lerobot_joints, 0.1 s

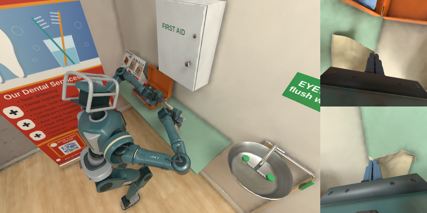R joints 95 56 -82 127 -123 83 154, 497 -198 157, 71 0 -71, -70 -14 -70, 2. L joints 111 19 -97 109 64 -84 3, 507 16 172, 70 1 -71, 71 0 70, 2. Torso joints 265. Base. Camera -4 -684 935, 41 60 -69, 81 -59 -4
{"right_j1.pos": 95.4, "right_j2.pos": 55.6, "right_j3.pos": -82.3, "right_j4.pos": 126.9, "right_j5.pos": -122.8, "right_j6.pos": 83.4, "right_j7.pos": 153.6, "right_grip.pos": 2, "left_j1.pos": 111.3, "left_j2.pos": 19.0, "left_j3.pos": -97.1, "left_j4.pos": 109.0, "left_j5.pos": 64.2, "left_j6.pos": -84.4, "left_j7.pos": 2.8, "left_grip.pos": 2, "t1.pos": 264.7, "forward.pos": 0.0, "left.pos": 0.0, "turn_left.pos": 0.0}

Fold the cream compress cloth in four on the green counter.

{"right_j1.pos": 93.7, "right_j2.pos": 54.6, "right_j3.pos": -83.0, "right_j4.pos": 124.2, "right_j5.pos": -124.8, "right_j6.pos": 81.5, "right_j7.pos": 152.7, "right_grip.pos": 0, "left_j1.pos": 109.6, "left_j2.pos": 18.7, "left_j3.pos": -98.3, "left_j4.pos": 106.4, "left_j5.pos": 62.1, "left_j6.pos": -82.4, "left_j7.pos": 1.5, "left_grip.pos": 0, "t1.pos": 264.7, "forward.pos": -0.1, "left.pos": 0.1, "turn_left.pos": 0.0}
